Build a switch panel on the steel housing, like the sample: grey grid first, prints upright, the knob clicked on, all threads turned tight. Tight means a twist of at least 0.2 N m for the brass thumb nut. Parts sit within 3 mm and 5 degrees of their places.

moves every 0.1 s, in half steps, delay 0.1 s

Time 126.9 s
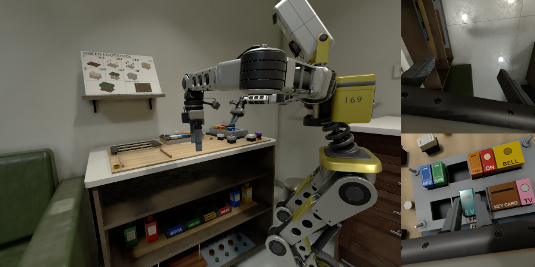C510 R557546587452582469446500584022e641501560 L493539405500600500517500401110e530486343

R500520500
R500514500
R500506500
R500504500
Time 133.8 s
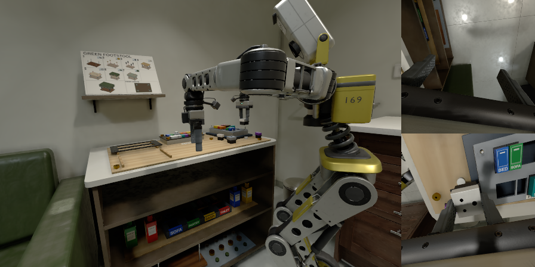C510 R572534553500600500439501579043e642492561 L493539405500600500517500401110e530486343

R489498543502414501500
R489500543500414500500
R489500543500414500500
R489500543500414500500
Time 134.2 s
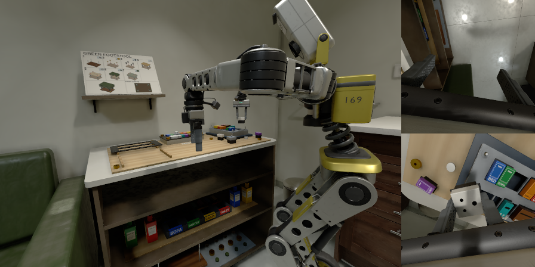C510 R570533562500600500404500527043e640492561 L493539405500600500517500401110e530486343

R488502540500416500500
R489514539502418501500e489494500
R492528536502426501500
R495530524500454500500
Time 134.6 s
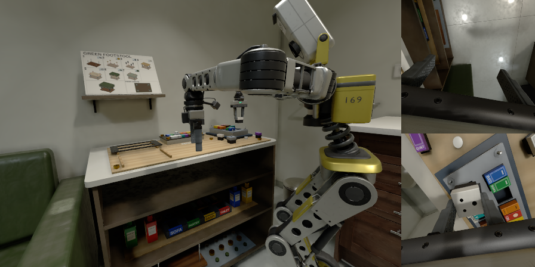C510 R567534570500600499404500473043e637491560 L493539405500600500517500401110e530486343

R498524510500480500500
R499512502
hold
R501500498
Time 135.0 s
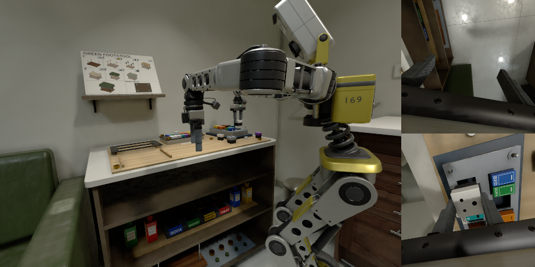C510 R566539575500600500416500446043e637493560 L493539405500600500517500401110e530486343

hold
R500500500
R500506500
R500516500
R500524500
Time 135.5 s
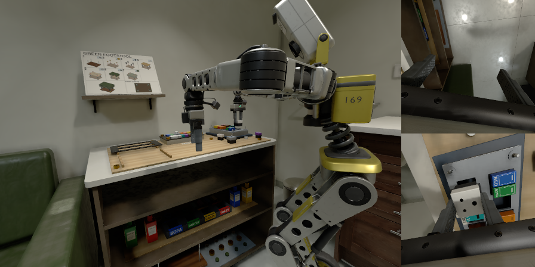C510 R566540574500600500416500446043e637493560 L493539405500600500517500401110e530486343

R498528499
R501528498
R501526498
R500524500
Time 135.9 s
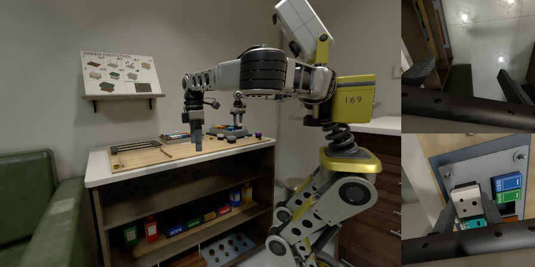C510 R566546574500600500416500446043e637495560 L493539405500600500517500401110e530486343

R500524500
R500518500
R500514500
hold
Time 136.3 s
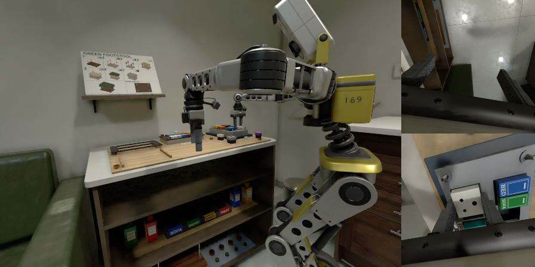C510 R566551574500600500416500446043e637496560 L493539405500600500517500401110e530486343

hold
R500500500
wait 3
R500500500500500500510
hold
hold
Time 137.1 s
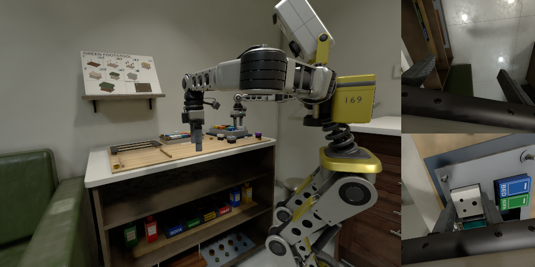C510 R566551574500600500416500446051e637497560 L493539405500600500517500401110e530486343

hold
R500498500
R500492500
R500480500
R501464498500502500500
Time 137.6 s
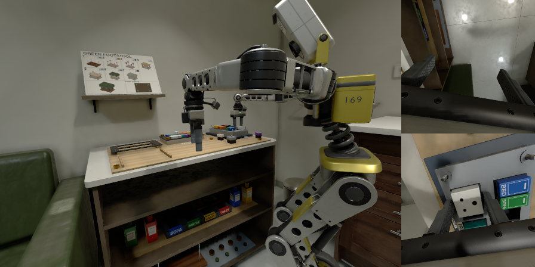C510 R566550574500600500416500446053e637496560 L493539405500600500517500401110e530486343

R507454492500514500500
R521454481500540500500
R535466467500564500510
R542484461500576500500
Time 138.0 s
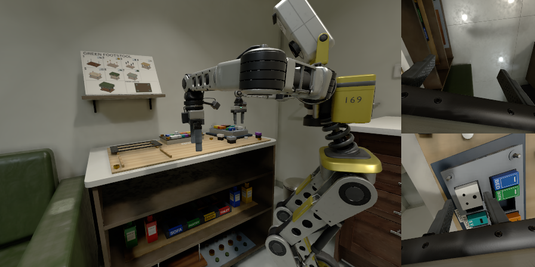C510 R567543573500600500412500453053e639494561 L493539405500600500517500401110e530486343

R543496459498580499500
R543500459498580499500
R543500459498580499500
R545502460498580499500
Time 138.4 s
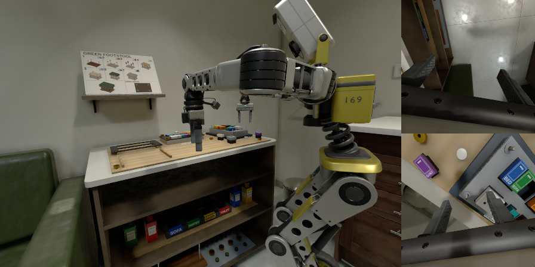C510 R577539563500600500401500515063e649493561 L493539405500600500517500401110e530486343

R543506459500582500500
R543512459500582500500
R543520459498580499500
R540528460498576499500
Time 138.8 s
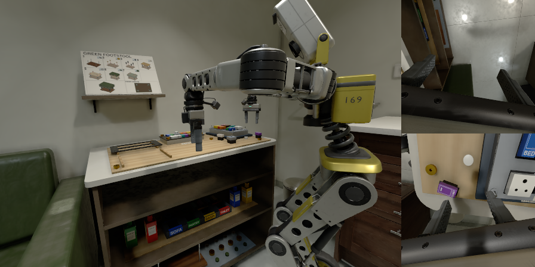C510 R587541555500600500427500568063e659493559 L493539405500600500517500401110e530486343

R536534465500566500500
R524536478500546500500
R513532488498526499500
R504518495
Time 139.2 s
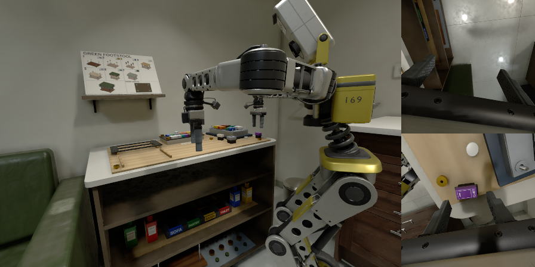C510 R594548547500600500466500594063e666494557 L493539405500600500517500401110e530486343

R501504498500502500500
R500500500
hold
hold
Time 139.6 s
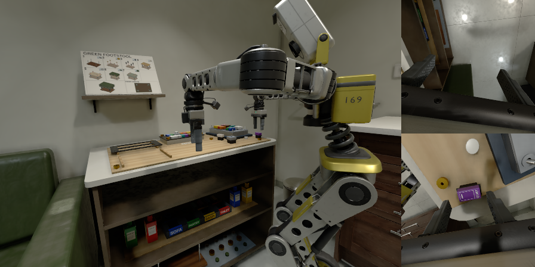C510 R595550547500600500470500596063e666494557 L493539405500600500517500401110e530486343

R499514502500504500500
R499528502500506500500
R499534502
R499534502
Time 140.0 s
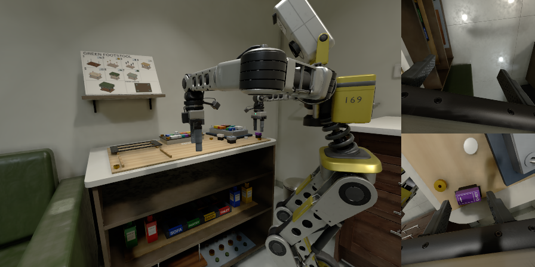C510 R595554547500600500473500596063e666494557 L493539405500600500517500401110e530486343

R500528500
R500518500
hold
hold
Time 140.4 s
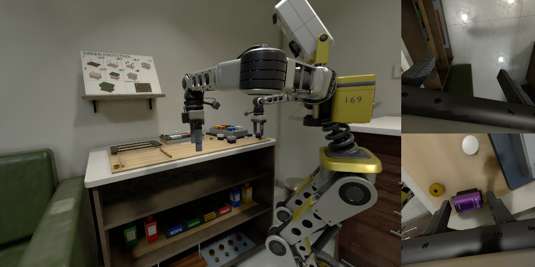C510 R595559547500600500473500596063e666496557 L493539405500600500517500401110e530486343

R500500500500500500460
R500500500500500500460
R500500500500500500460
R500500500500500500490
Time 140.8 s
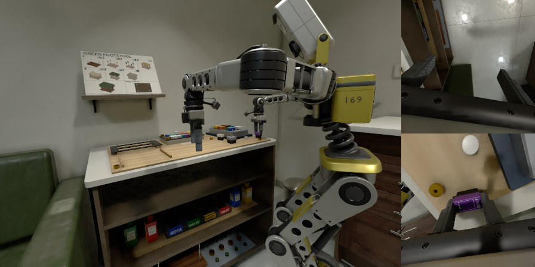C510 R595559547500600500473500596043e666496557 L493539405500600500517500401110e530486343

R500500500500500500490
R500500500500500500490
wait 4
R500490500
R498478504500502500500
R488458513500510500500e494488504
R476440527500522500500e480486507
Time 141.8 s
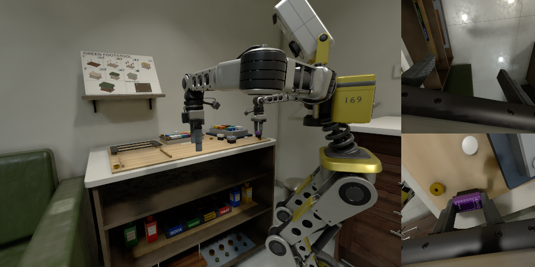C510 R595558547500600500473500596043e666495557 L493539405500600500517500401110e530486343

R460426544500536500500
R448420559500548500500
R437426569500556500500
R429440577501562498500
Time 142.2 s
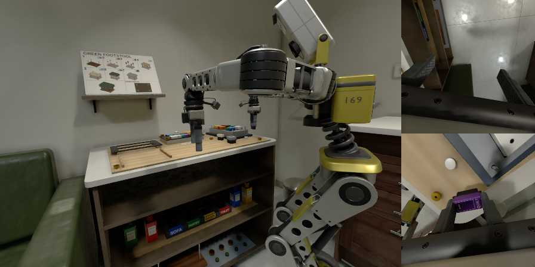C510 R587542556500600500498500600043e659493559 L493539405500600500517500401110e530486343

R424466585501568498500
R420490590502572501500
R420502590502572501500
R423506587502568501500
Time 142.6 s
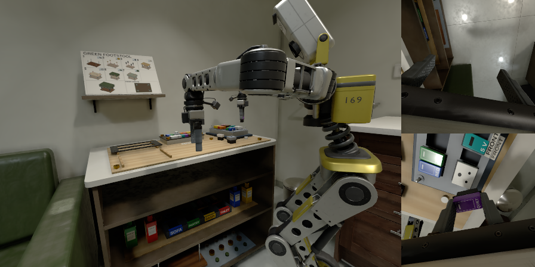C510 R573533572501600499540501592043e640492561 L493539405500600500517500401110e530486343

R431518578504560502500
R443528565504550500500
R465530542503532499500
R485526520503514499500
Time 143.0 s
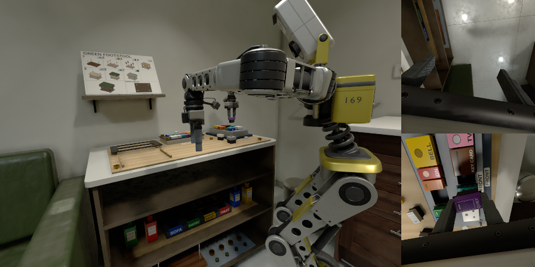C510 R556536590500600499581501559043e619491556 L493539405500600500517500401110e530486343

R497518507
R501508503502500501500
hold
hold
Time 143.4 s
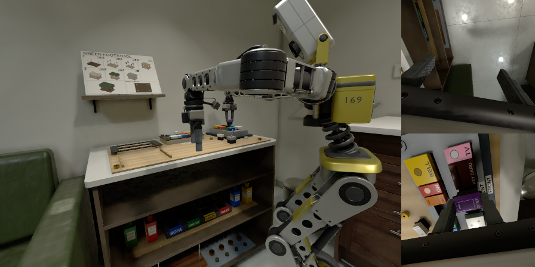C510 R554540593500600500584500554043e615492555 L493539405500600500517500401110e530486343

R500506500
R500516500
R500524500
R500528500
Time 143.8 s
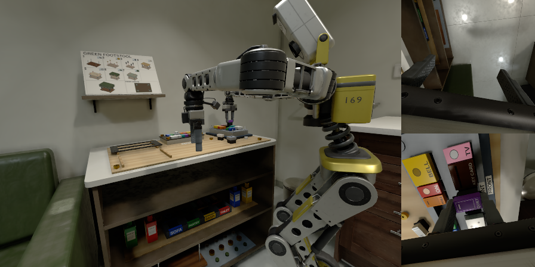C510 R554541593500600500584500554043e615493555 L493539405500600500517500401110e530486343

R500528500
R500526500
R500524500
R500524500
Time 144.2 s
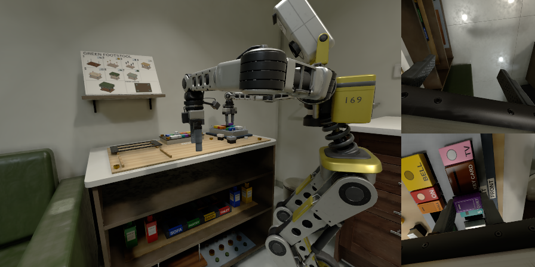C510 R554547593500600500584500554043e616495555 L493539405500600500517500401110e530486343

R500518500
R500514500
hold
hold
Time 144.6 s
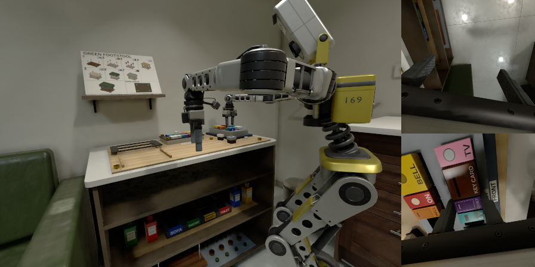C510 R554551593500600500584500554043e616497555 L493539405500600500517500401110e530486343

hold
R500500500
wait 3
R500500500500500500510
hold
hold
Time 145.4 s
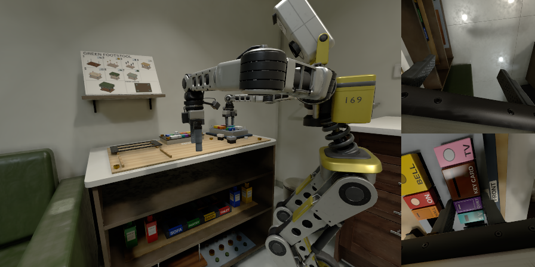C510 R554551593500600500584500554053e616497555 L493539405500600500517500401110e530486343

hold
R500498500
R500492500
R500480500
R500466500
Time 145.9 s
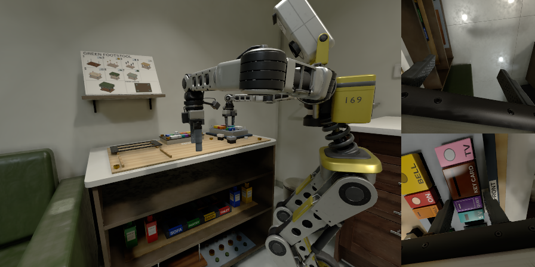C510 R554551593500600500584500554053e616497555 L493539405500600500517500401110e530486343

R498456488500502500500
R496456462500504500500
R491466432500508500510
R487480406500510500500
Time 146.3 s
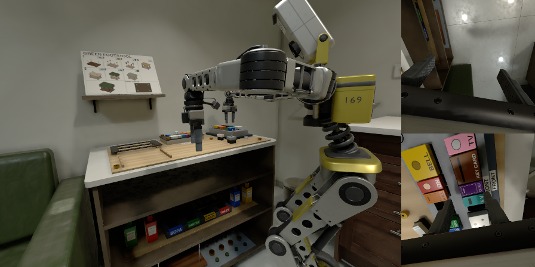C510 R554542589500600500585500553053e618494556 L493539405500600500517500401110e530486343

R485492390500510500500
R486498386498512499500
R485500384498512499500
R483500383498512499500
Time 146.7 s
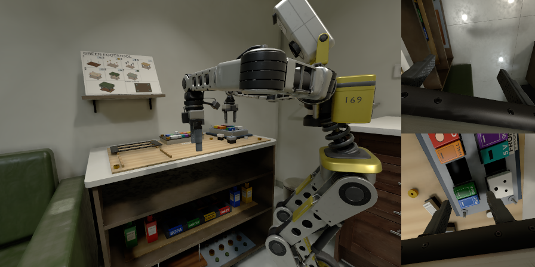C510 R551539564500600501589500545063e622495557 L493539405500600500517500401110e530486343

R483502383498512499500
R483510383498512499500
R485518388500512500500
R487526395500510500500
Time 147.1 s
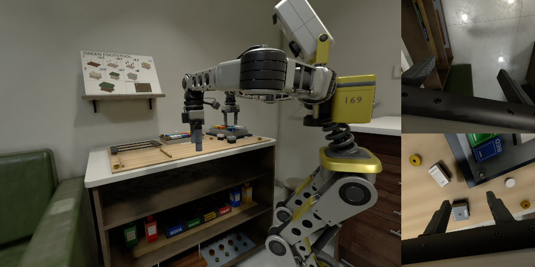C510 R548540542500600500593500538063e617497556 L493539405500600500517500401110e530486343

R488532413497508501500
R491534442497506501500
R497528471
R498516488500502500500
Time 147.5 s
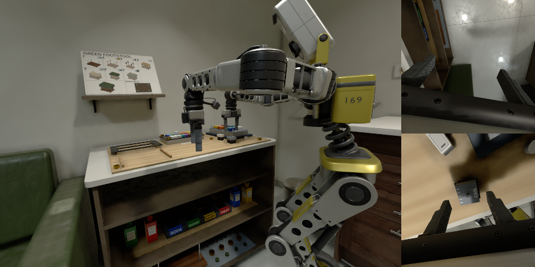C510 R545547523500600500595500532063e611501552 L493539405500600500517500401110e530486343

hold
hold
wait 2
R502508501
R502518501
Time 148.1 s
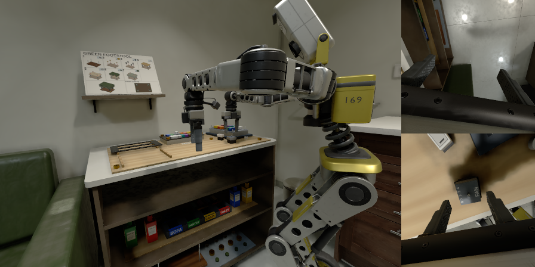C510 R545548522500600500595500531063e610502552 L493539405500600500517500401110e530486343

R502530501
R501538503500502500500
R499536502
R500526500
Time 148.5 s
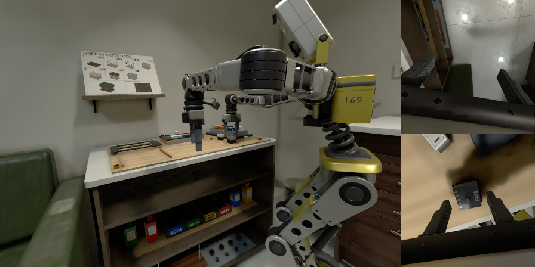C510 R545553522500600500595500531063e611505552 L493539405500600500517500401110e530486343

R501516498
R500510500
R500506500
hold
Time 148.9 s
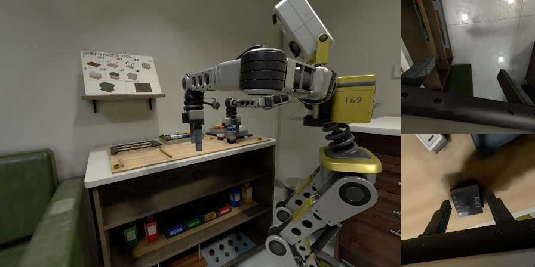C510 R545558522500600500595500530063e611506551 L493539405500600500517500401110e530486343

hold
R500500500500500500460
R500500500500500500460
R500500500500500500460
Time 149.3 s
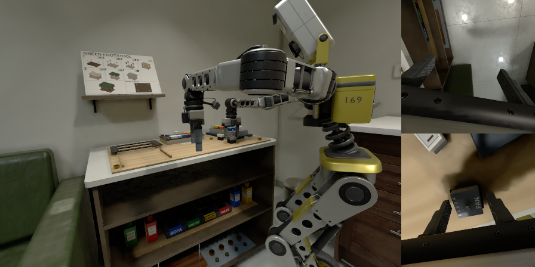C510 R545559522500600500595500530048e611507551 L493539405500600500517500401110e530486343

R500500500500500500490
R500500500500500500490
R500500500500500500490
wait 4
R500492500
R499482502
R499464513500498500500
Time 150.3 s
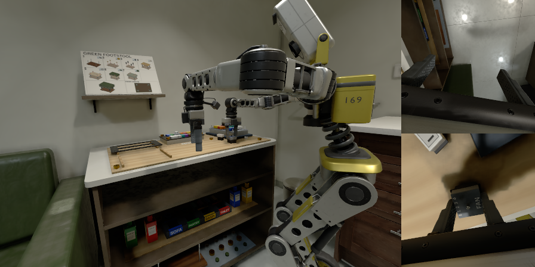C510 R545558522500600500595500530043e611506551 L493539405500600500517500401110e530486343

R499448528500496500500
R500436552500492500500
R499428571500490500500
R499428586500488500500
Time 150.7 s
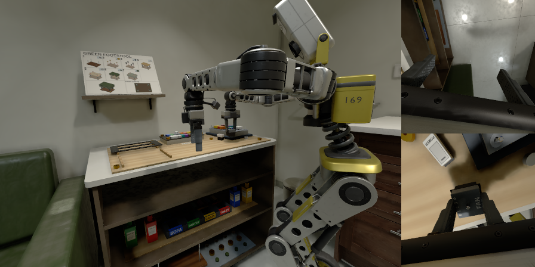C510 R545546531500600500594500534043e613502553 L493539405500600500517500401110e530486343

R499434592501488498500
R498452601501486498500
R498474605500484500500
R500494610500484500500
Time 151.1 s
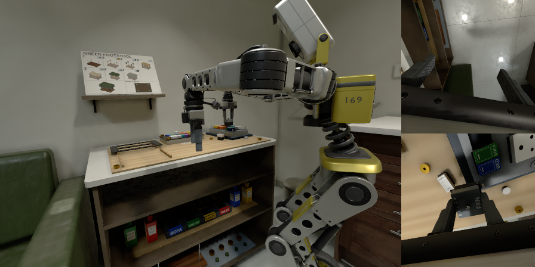C510 R545534551500600500590500543043e615494555 L493539405500600500517500401110e530486343

R499506608502486501500
R498518590502488501500
R497528566502490501500
R497528538502494501500
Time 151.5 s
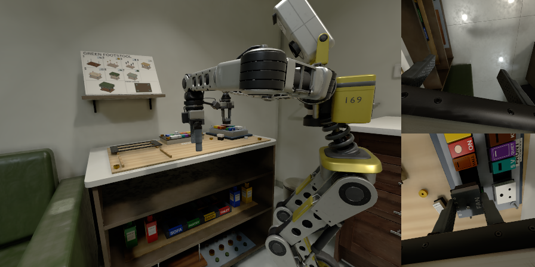C510 R545536572500600499585500552043e614492554 L493539405500600500517500401110e530486343

R498520514
R499510502
hold
hold
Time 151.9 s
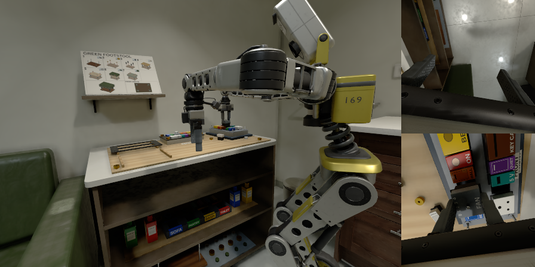C510 R544539575500600500585500553043e613494554 L493539405500600500517500401110e530486343

hold
R500506500
R500516500
R500524500
R498528499
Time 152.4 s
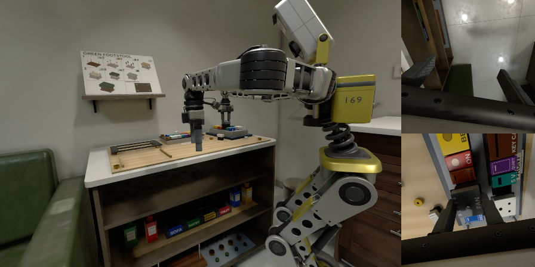C510 R544542575500600500585500553043e613494554 L493539405500600500517500401110e530486343

R500528500
R500526500
R500524500
R500526500
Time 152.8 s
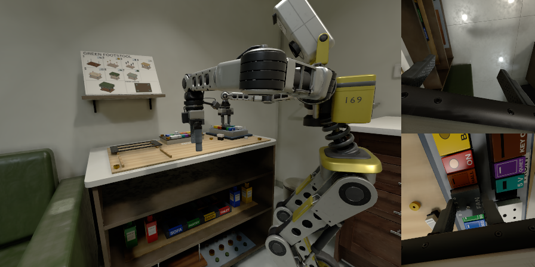C510 R544547575500600500584500554043e613497554 L493539405500600500517500401110e530486343

R500520500
R500514500
hold
hold
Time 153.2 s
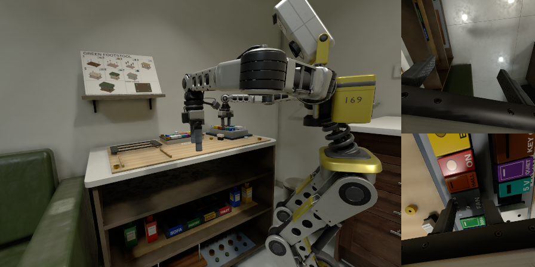C510 R544551575500600500585500553043e613499554 L493539405500600500517500401110e530486343

hold
R500504500500498500510
hold
hold
hold
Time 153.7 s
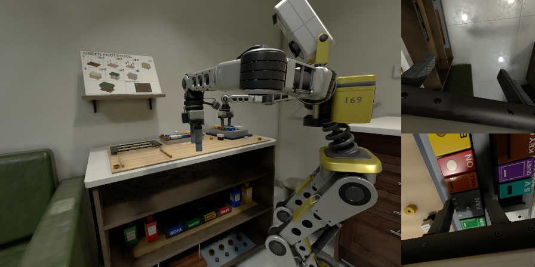C510 R544552575500600500584500554053e613499554 L493539405500600500517500401110e530486343

R500494500
R500486500
R500474500
R501462498
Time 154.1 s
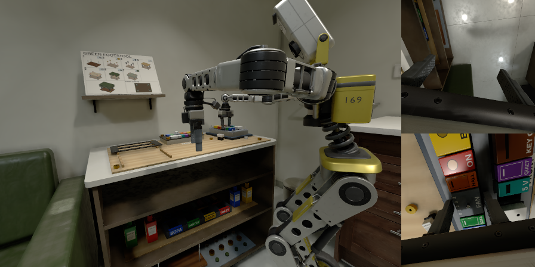C510 R544550575500600500584500554053e613498554 L493539405500600500517500401110e530486343

R513456488500498500500
R535458467500490500500
R559468446500484500500
R576482430500480500500
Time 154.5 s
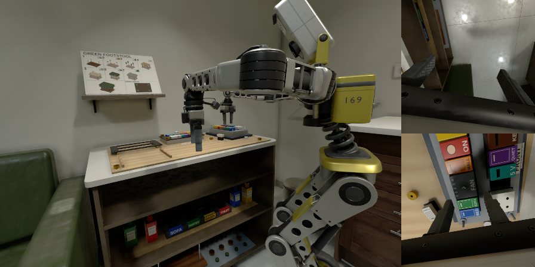C510 R549541570500600500581500558053e618496556 L493539405500600500517500401110e530486343

R584500422498478499489e585502520
R584516422499478497500e579500513
R574538431499480497500
R558566444498484499500
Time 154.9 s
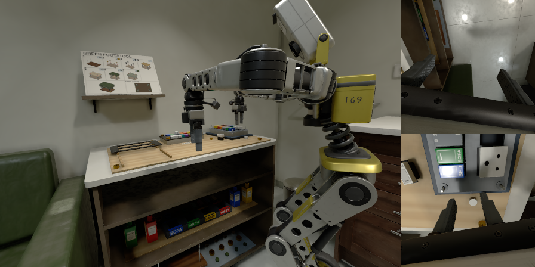C510 R565541556500600501572500569042e636496560 L493539405500600500517500401110e530486343

R540572460498488499500
R525558476498492499500
R513534488
R504514495
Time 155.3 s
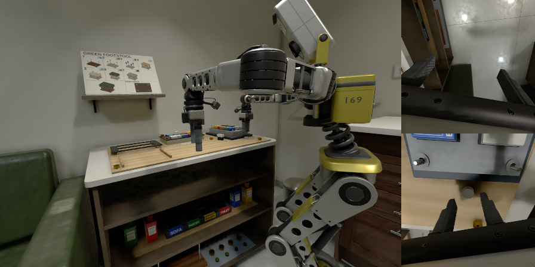C510 R574555547500600500565500576042e645500560 L493539405500600500517500401110e530486343

R500504500
hold
hold
R499512502
R497526501
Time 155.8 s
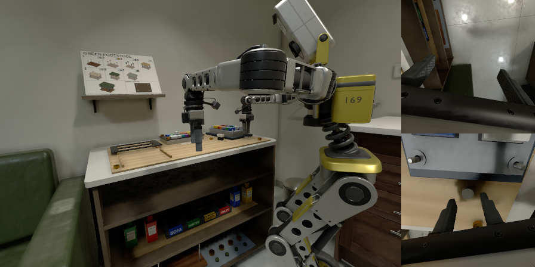C510 R575556547500600500565500576042e646500560 L493539405500600500517500401110e530486343

R497534501
R499532502
R500524500
R500516500
